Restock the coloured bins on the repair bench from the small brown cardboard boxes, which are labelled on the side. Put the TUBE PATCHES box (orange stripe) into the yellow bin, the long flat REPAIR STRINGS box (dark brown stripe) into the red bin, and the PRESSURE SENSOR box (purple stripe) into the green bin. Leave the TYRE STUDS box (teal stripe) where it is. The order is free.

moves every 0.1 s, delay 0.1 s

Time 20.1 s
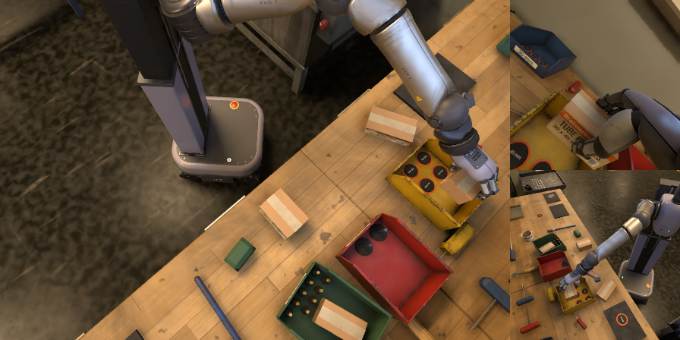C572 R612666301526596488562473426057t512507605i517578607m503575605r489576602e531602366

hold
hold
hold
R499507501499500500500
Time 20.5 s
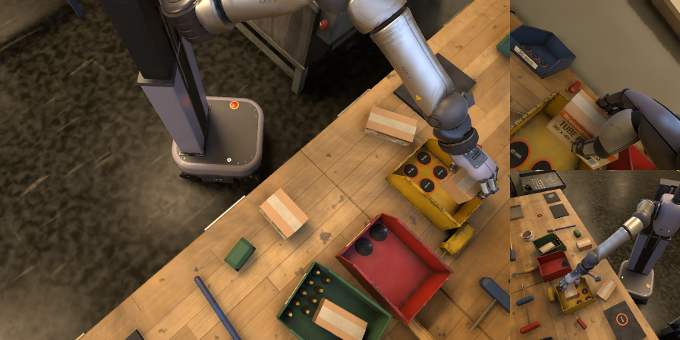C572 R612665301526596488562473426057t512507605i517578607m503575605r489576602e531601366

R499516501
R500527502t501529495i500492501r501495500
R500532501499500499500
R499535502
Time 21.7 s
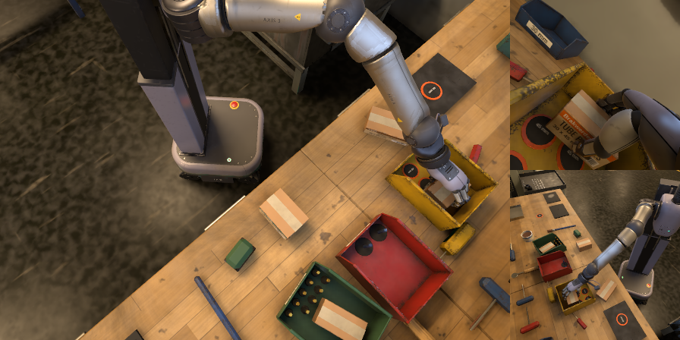C572 R612687301527595486562472427057t512507605i517579607m503575605r490576602e533615363

hold
hold
hold
R499499501t500515499i500496501m500494500r500498500
Rt499500500i500499500m500499500r500500501
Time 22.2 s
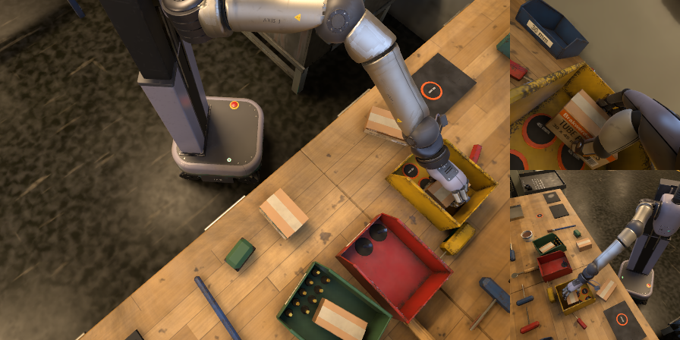C572 R612687301527595486562472427057t513507605i517579607m503575605r490575602e533615363

Rt500499500i500501500m500501500r500502500
Rt500498500i500502500m500503500r500503500
Rt500498500i500503500m500504500r500504499
Rt500490500i500504499m500508500r500508500
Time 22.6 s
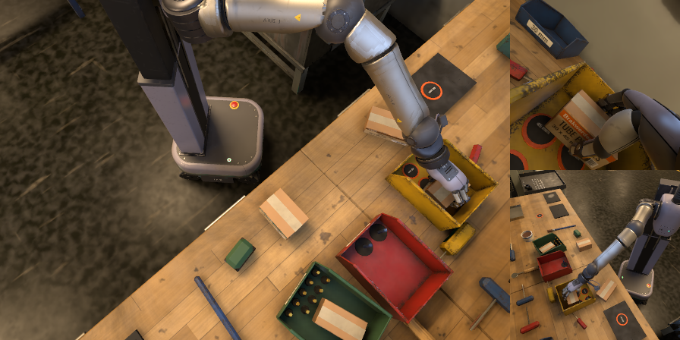C572 R612687301527595486562472427063t513504605i518582606m503577606r490577602e533615363

Rt500489499i500505498
Rt500492499i500506498
Rt500498500i500506498
Ri500504499
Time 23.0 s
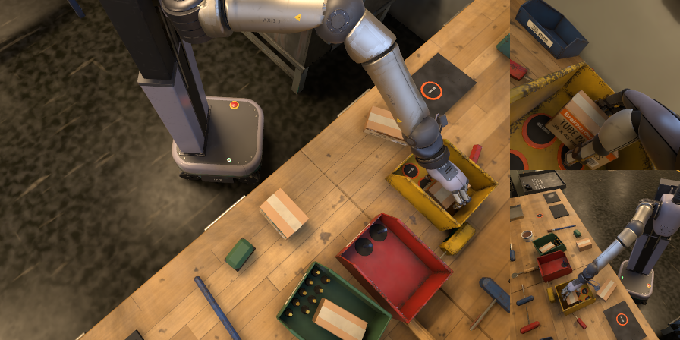C572 R612687301527595486562472427078t512494604i518585605m503584606r490585602e533615363

hold
hold
R499486502i500498501
R498472503i500496501
R497455505500501500500
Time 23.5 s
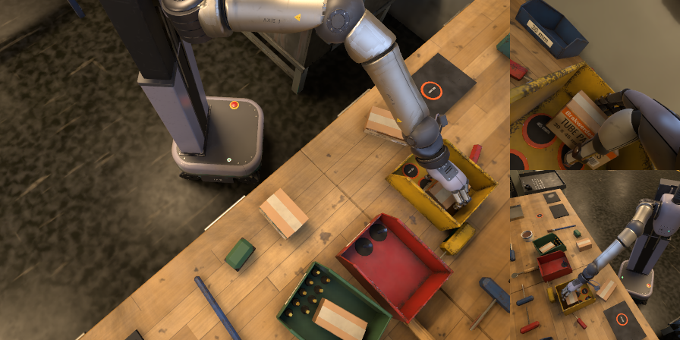C572 R612687301527595486562472427080t512494605i518589604m503585606r490585602e533615363

R495447509501503500500t500499500m500501500r500501500
R489452517502509499500
R484464525503515498500t500498500i500504499m500502500r500502500
R480479532503520497500
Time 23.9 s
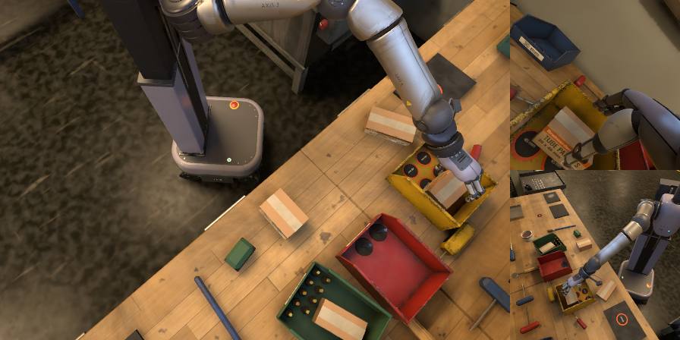C572 R611672303527595487560473424078t512493604i517582606m503585606r490586602e532604369

R480490533503521497500
R485496525502516498500i500502499e498515545
Re497503520
Re498491499
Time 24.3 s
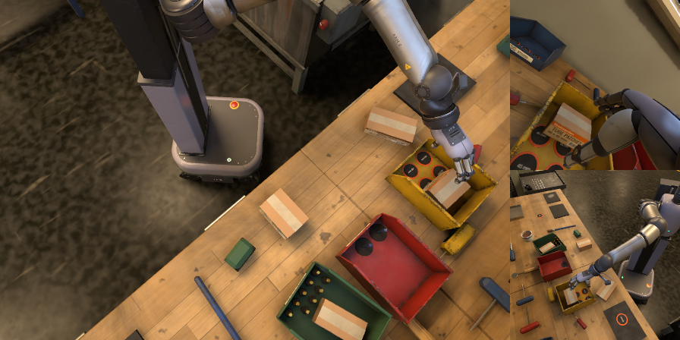C572 R605667313527595484541474413080t512492604i517586605m503587606r490587602e532607389

Re498486491
Re498486489
Re498487489
Re498488489
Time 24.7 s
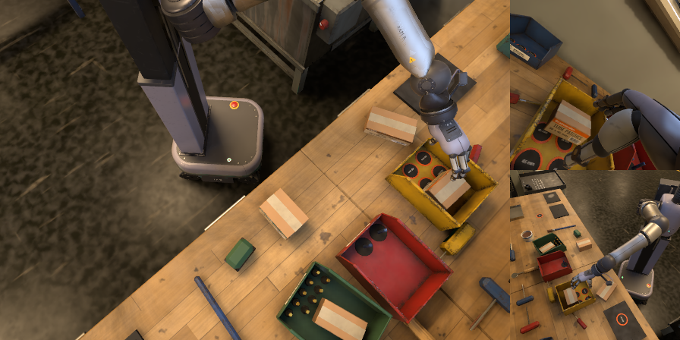C572 R604667314526595484539474411080t512492604i517583606m503587606r490587602e531603388

Re498489489
Re497489489
Re497490489
Re497490488
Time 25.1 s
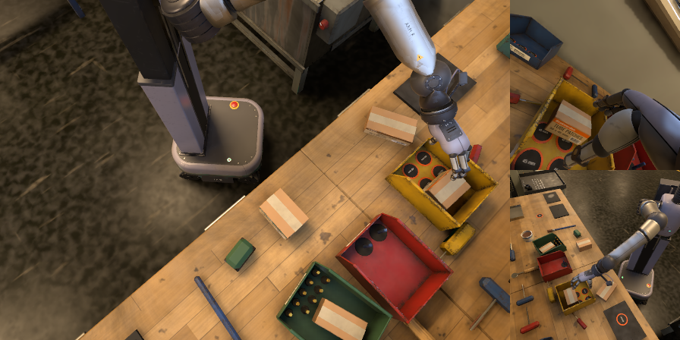C572 R604667314526595484539474411080t512492604i517583606m503587606r490587602e530600384

Re497490488
Re497490487
R499499501e497490486
Re496490484
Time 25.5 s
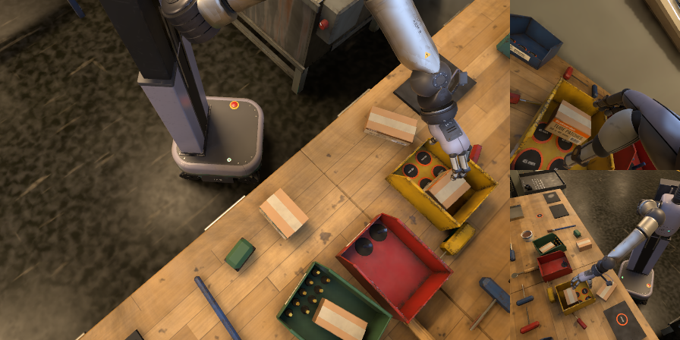C572 R604668314526595484539474411080t512492604i517583606m503587606r490587602e529596381

Re496490482
R496499506501503499500t500499500i500505499m500501500r500501500e495490488
R490500517502510498500e495490501
R484501527503517497500t500499500m500502500r500501500
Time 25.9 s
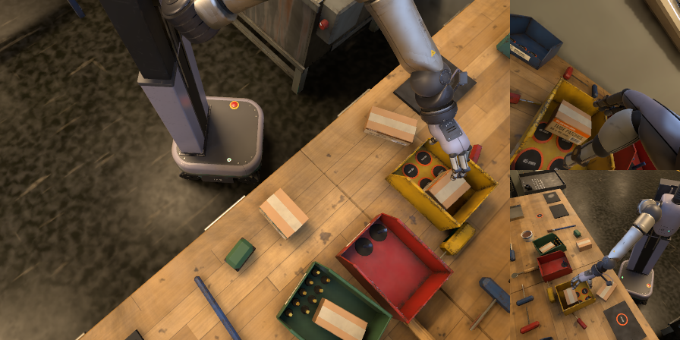C572 R604668314526595484538474411080t512492604i517584606m503587606r490587602e528593376

R481502534504521497500r500501500
R479503536504522497500t500499500i500501500r500501500
R478504536504523497500
R477505537504523497500i500501500r500501500e495496523
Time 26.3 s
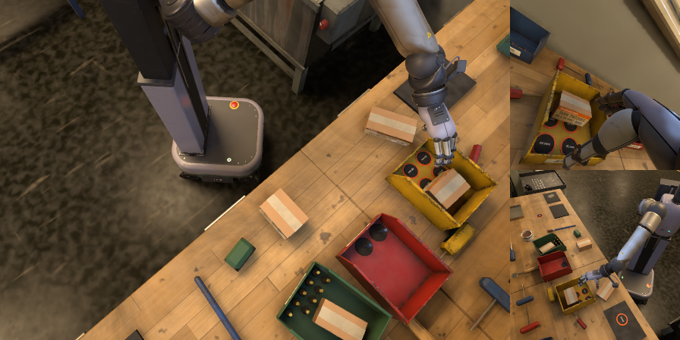C572 R599668324526595482518477404080t512491604i517588605m503589606r490589602e526591382

R477505537504523496500e495495516
R477505538503523496500m500501500e495493508
R477506538503522496500e496495505
R478506537503522496500e497497505
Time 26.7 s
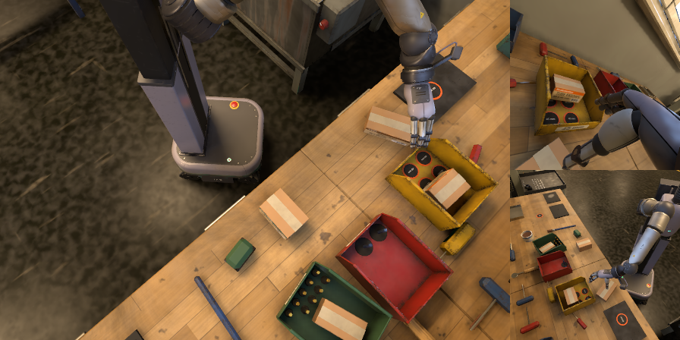C572 R592670335526594480491481402080t512490603i517589604m503589606r490590602e525589388

R479506535502520496500e498498504
R483505528502516497500e499499502
R489503518501510499500
hold
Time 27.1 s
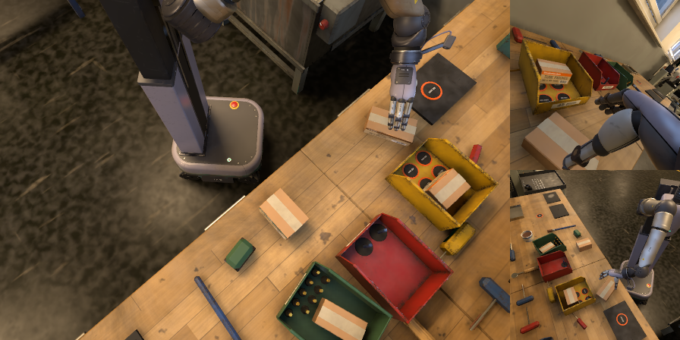C572 R585672347525594476468484406080t512490603i517589604m503589606r490590602e524588390

hold
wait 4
R500500500
hold
hold
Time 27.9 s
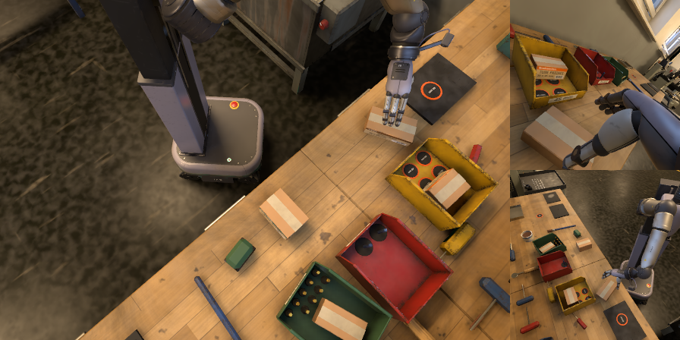C572 R584673349524594476465485408080t512490603i517589604m503589606r490590602e524588390

hold
R502509498
R504518496
R505529495
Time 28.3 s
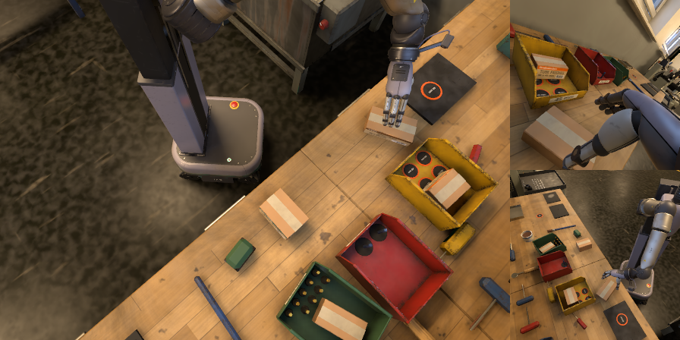C572 R584674348524594476465485408080t512490603i517589604m503589606r490590602e524589390

R505533496500500499500
R503533498
R501529499
R500523500
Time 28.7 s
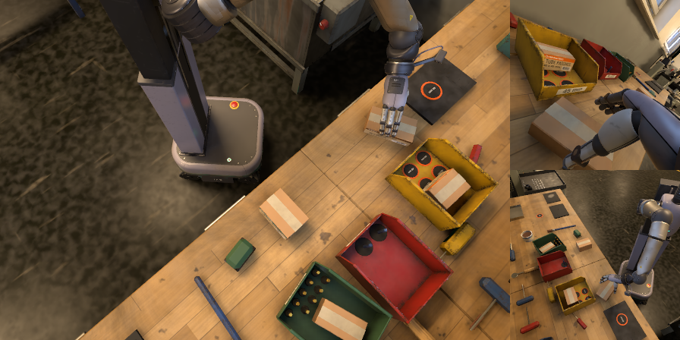C572 R586685347524594476464485408080t512490603i517589604m503589606r490590602e528597389

R499518500
R499511501
hold
R499501501
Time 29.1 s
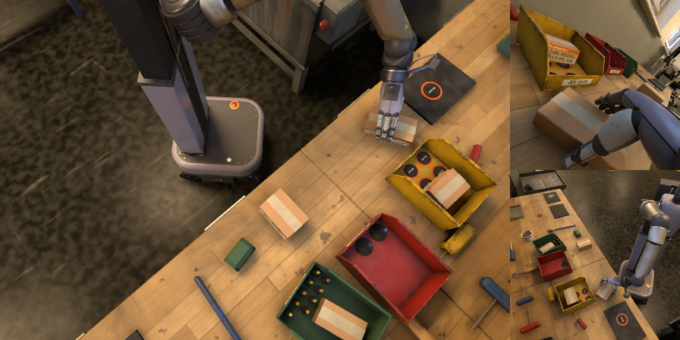C572 R586691347524594476464485408080t512490603i517589604m503589606r490590602e530602389

Rt500508501i500494501m500496500r500496500
Rt500515501i500486501m500488500r500488500
Rt500514501i500486501
Rt500511500i500492500m500489500r500489500
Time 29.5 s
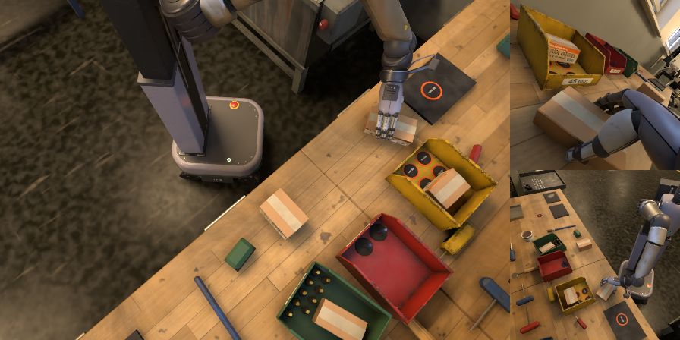C572 R586691347524594476464485408069t512499605i517580605m503582606r490582602e530602390

Rt500505501i500498501m500501500r500495500
Rt501517501i500492501m500499500r500499500
Rt501529499i500486501m501496500r500498500
Rt501533497i500483500m501493499r500497500
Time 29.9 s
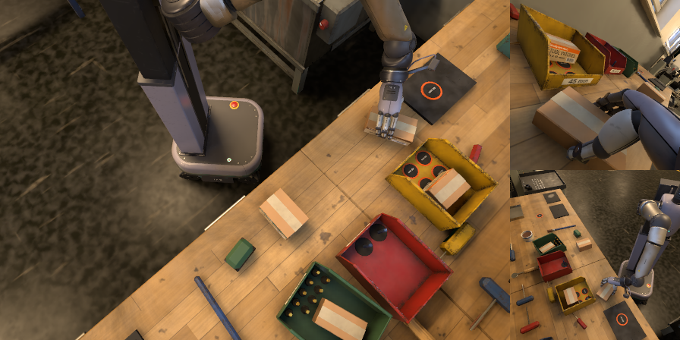C572 R586691347524594476464485408066t513500605i517579606m503579606r489578602e530602390

Rt501531497
Rr500496500
Rm500493500
Rr500495500
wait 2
R499486499e498490494
R499472497e493479494
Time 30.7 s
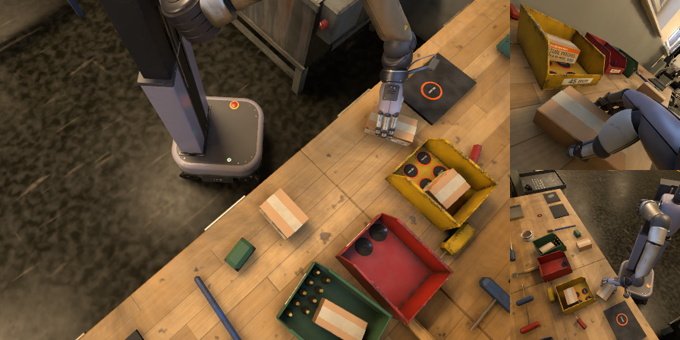C572 R586691347525594476464485408065t513501605i518579605m503579605r489579602e530602389

R498456493500499500500
R497448488500497500500
R495452473500492500500
R494461457500486500500
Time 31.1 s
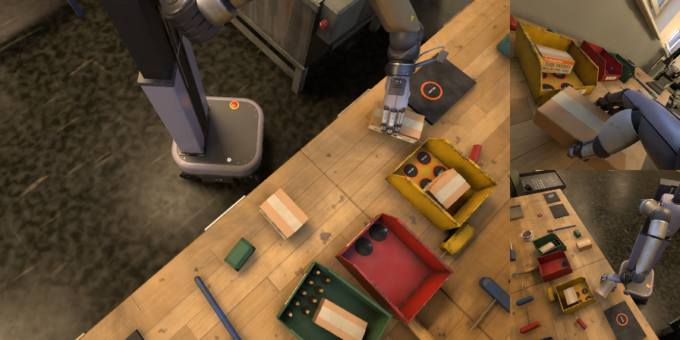C572 R586680345525594476466485407065t513501605i518579605m503579605r489578602e527594388

R492473443500481500500e485471475
R492481436500478500500e488478471
R491486434500477500500e490484469
R491487434500477500500e493489470
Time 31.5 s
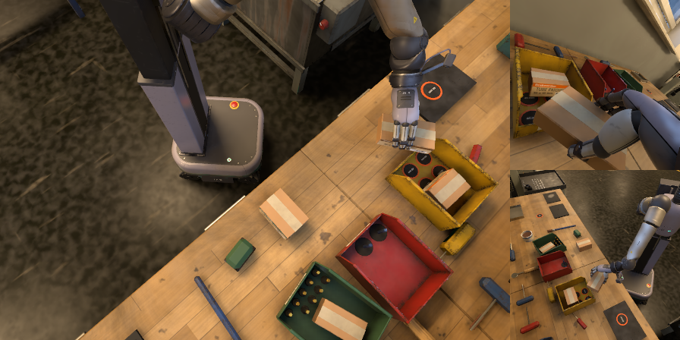C572 R584670328529594481483486403065t513501605i518579605m503579605r489578602e522584381

R491488435500477500500e495494470
R491488434499477500500t500530497r501495500e498499471
R490490434499477500500
R490491433500477500500e512521480
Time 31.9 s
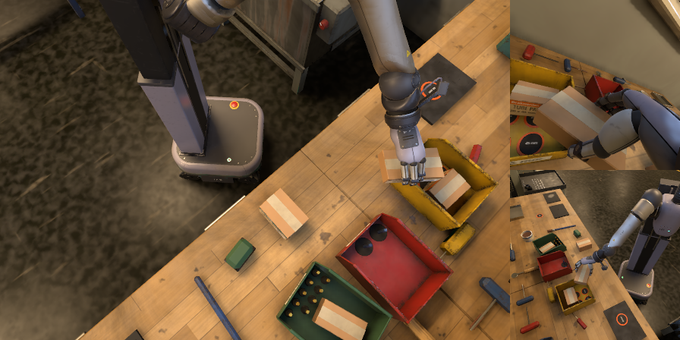C572 R582666307532594489509486401065t513501605i518579605m503579605r489578602e520581371

R491492434500477501500e512525472
R493493434500477500500
R493497432499478500500
R493501432499478499500
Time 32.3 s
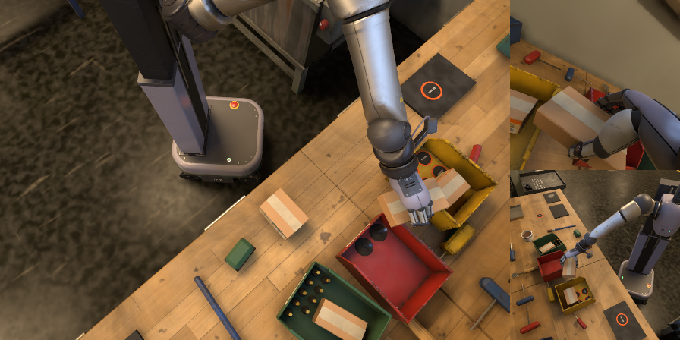C572 R579664285533594499535487407065t513501605i518579605m503579605r490579602e523587361

R492504435499480499500
R493506440499481499500
R493506449499484499500
R495504459499488499500
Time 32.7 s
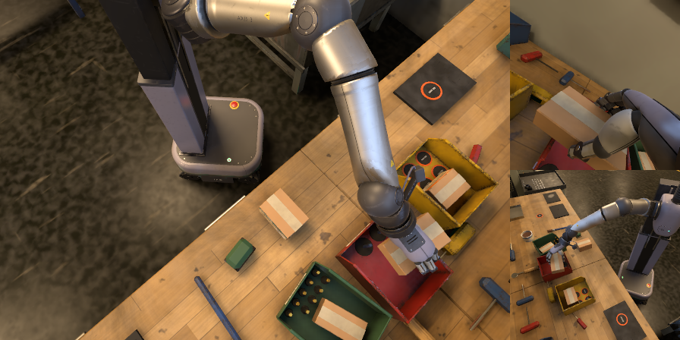C572 R576666264533594507556486418065t513501605i518579605m503579605r490579602e519598340

R496502474499493499500
hold
hold
hold
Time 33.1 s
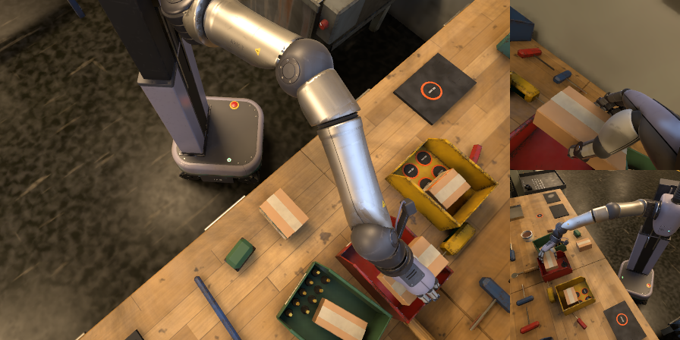C572 R575668253532594510565486425065t513501605i518579605m503579605r490579602e515608329

R500498501500500500500
hold
R499498501
hold
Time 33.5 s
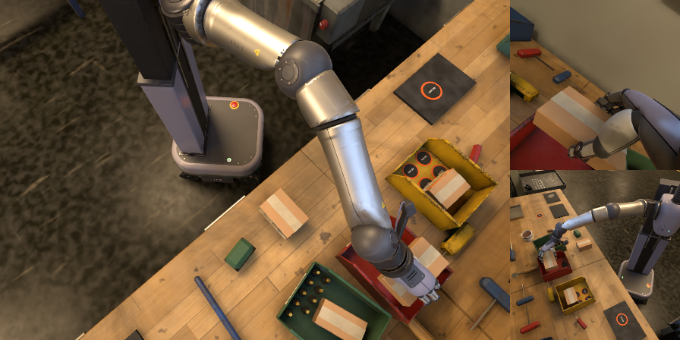C572 R575668253532594510565486425065t513501605i518579605m503579605r490579602e514609329

hold
hold
R499497503
hold
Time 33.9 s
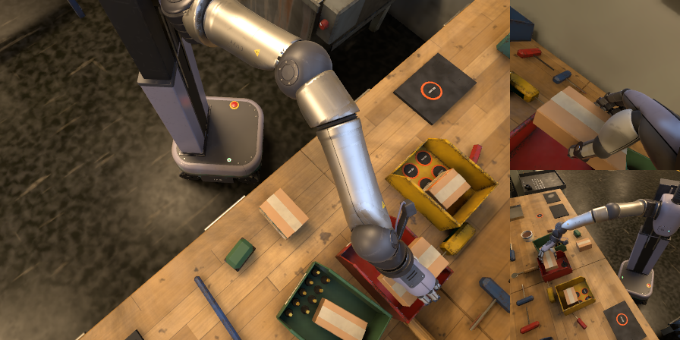C572 R575668253532594510565486425065t513501605i518579605m503579605r490579602e514609329

hold
hold
hold
R499507501499499499500
R500516500498499497500
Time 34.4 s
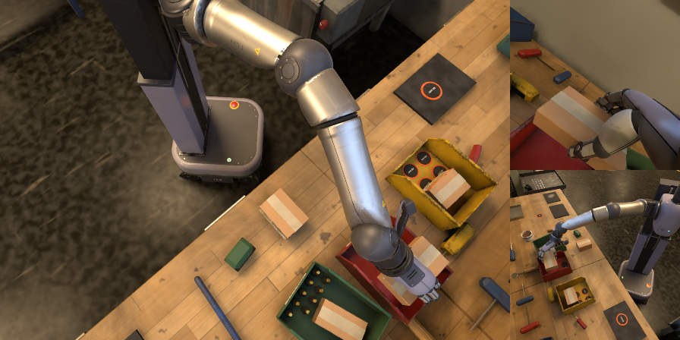C572 R575667253532594510565486425065t513501605i518579605m503579605r490579602e515608330

R499526500
R500532500
R499534501
R499534501
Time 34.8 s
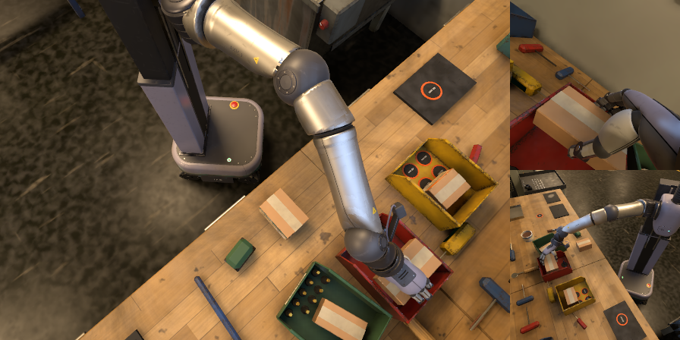C572 R575676253534594509565483426065t513501605i518579605m503579605r490579602e514612328

R499530501
R498526501
R499519501
R499514502
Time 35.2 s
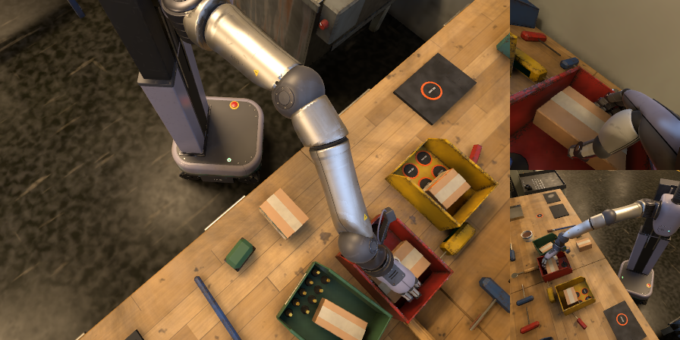C572 R575687253534594509565483426065t513501605i518579605m503579605r490579602e514620326

hold
hold
R499499501
hold
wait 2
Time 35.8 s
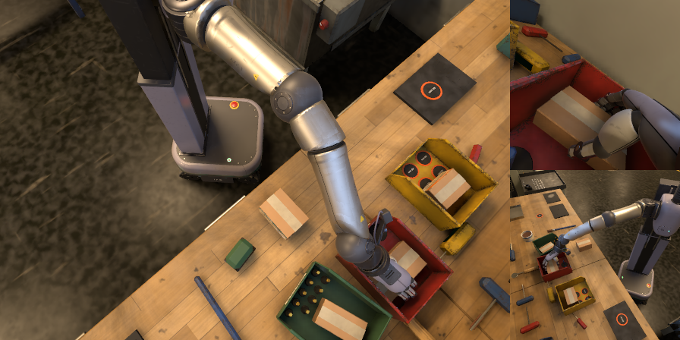C572 R575690253534594509565483426065t513501605i518579605m503579605r490579602e513623326

hold
hold
hold
R499499501
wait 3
Rt500515500i500491501m500496500r500497500
Rt500499500i500499500m500499500r500499500
Rt500499500i500502500m500502500r500502500
Rt500498500i500503500m500503500r500503500
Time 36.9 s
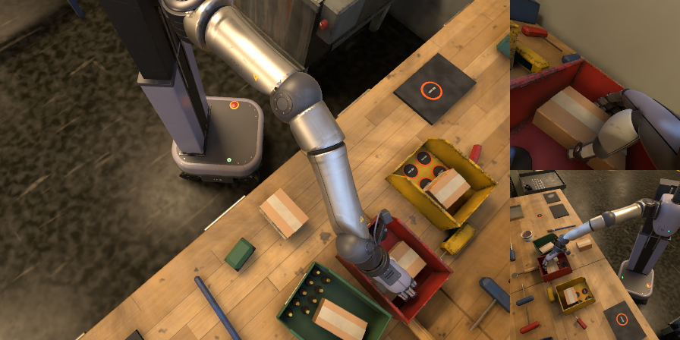C572 R575690252534594509565483426067t513499605i518579605m503579605r490579602e513623325

Rt500498500i500504500m500505500r500505500
Rt500495500i500505500m500506500r500507500
Rt500495500
hold
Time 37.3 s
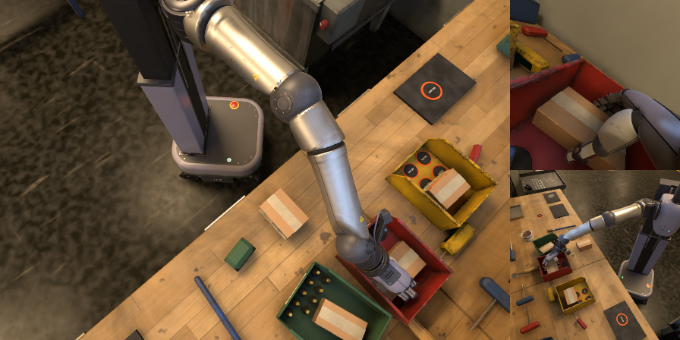C572 R575690253534594509565483426078t513495605i518586605m503585606r490585602e513623325

hold
Rt500499500
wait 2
R499485501
R499470501
R499451502
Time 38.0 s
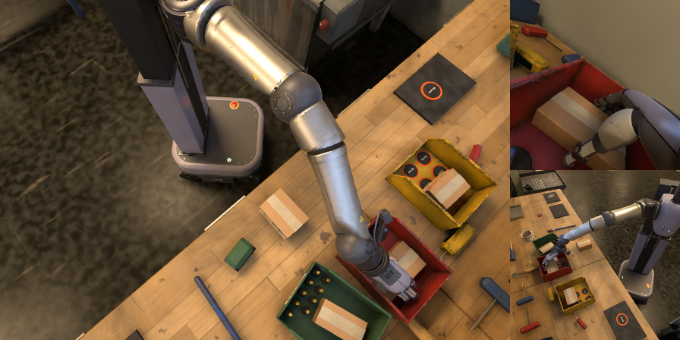C572 R575689252534594509565483426080t513492604i518586605m503586606r490587602e513623326

R497440504t500499500i500501500m500501500
R491435510
R483437519t500498500i500502500m500502500r500502500
R472447531
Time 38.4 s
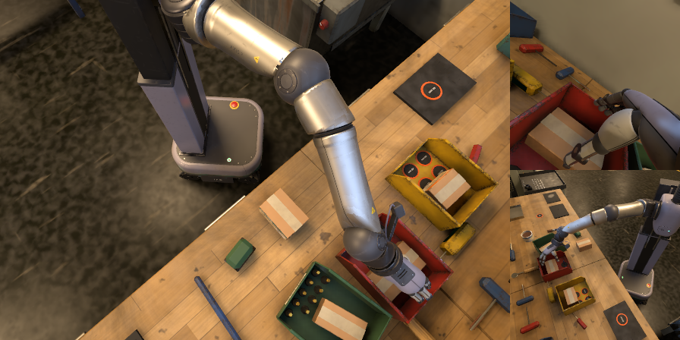C572 R575672253534594508565483426080t513492604i518586605m503587606r490587602e514609329

R463458541t500499500m500502500r500502500
R459469544i500502500
R460477543t500499500r500501500e480448530
R467483536
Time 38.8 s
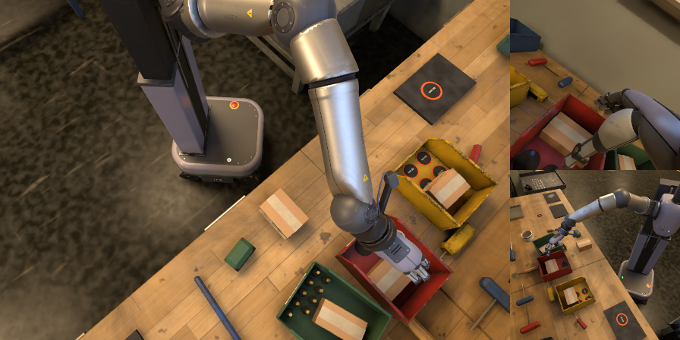C572 R565657264535593508565482426080t513491604i518589604m503589606r490589602e512587339

R475488528
R485493518
hold
hold
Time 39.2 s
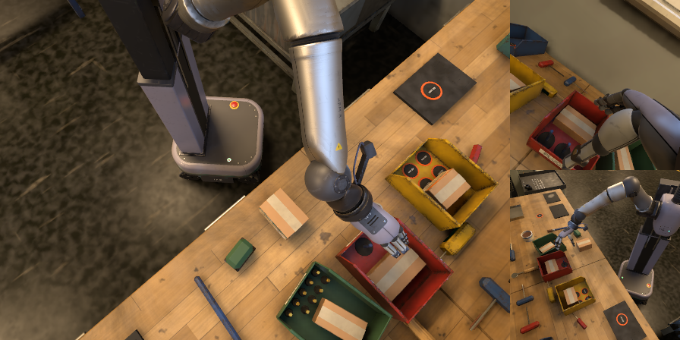C572 R556652274535593508564482426080t513490603i518587605m503589606r490590602e507576346

hold
hold
hold
hold
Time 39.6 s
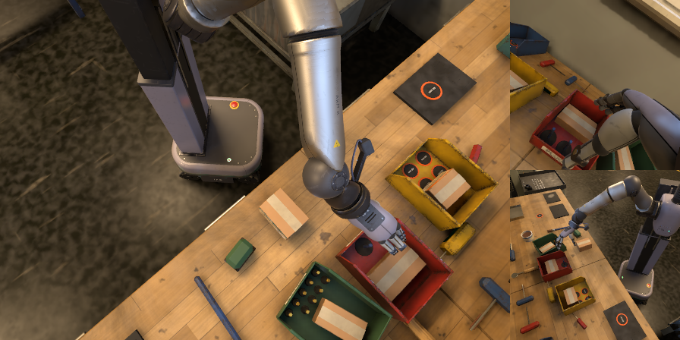C572 R555652275534594508565483426080t513490603i518587605m503589606r490590602e506576347

hold
hold
hold
hold
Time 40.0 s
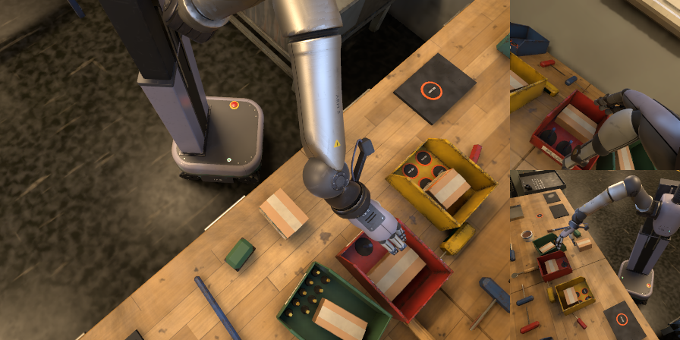C572 R555652275534594508565483426080t513490603i518587605m503589606r490590602e506576347

hold
hold
hold
hold
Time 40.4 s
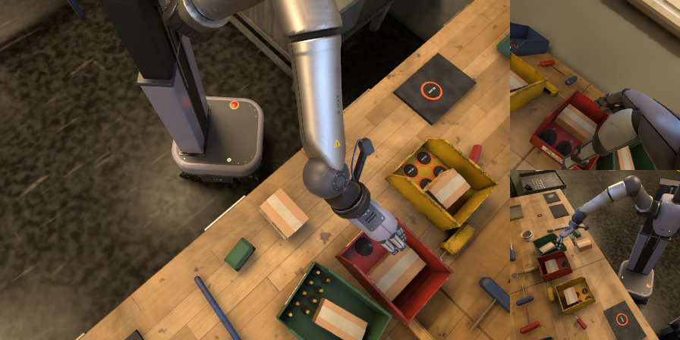C572 R555652275534594508565483426080t513490603i518587605m503589606r490590602e506576347

done
